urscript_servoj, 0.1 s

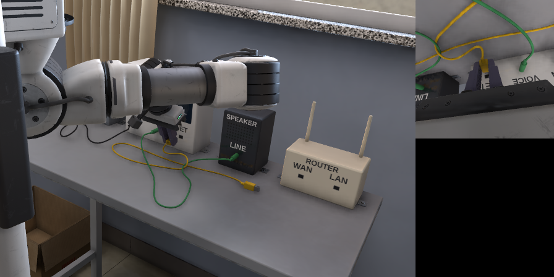R joints 33 92 -103 114 60 -71 80, 751 184 53, 44 6 -90, -15 99 0, 15. Torso joints 629. Camera -66 -549 531, 74 55 -39, 62 -78 10
servoj([0.5824, 1.6105, -1.7993, 1.9835, 1.0502, -1.2318, 1.3880])
rq_move(221)
set_torso([0.629])

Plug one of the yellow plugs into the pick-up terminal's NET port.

servoj([0.5798, 1.6076, -1.7942, 1.9479, 1.0681, -1.2223, 1.3512])
rq_move(237)
